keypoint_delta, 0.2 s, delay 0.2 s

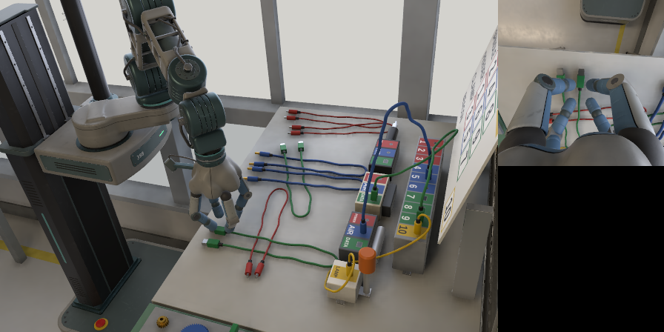R -144 730 817, 0 100 0, 89 0 45, 33, tips 0 -26 158, 26 0 157, 0 26 157, -26 0 157. Base. Camera 1634, -7 59 81, 99 12 0

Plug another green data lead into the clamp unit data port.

R500504499504500503494501496t500506500i495500500m500496500r504500500 B500500500
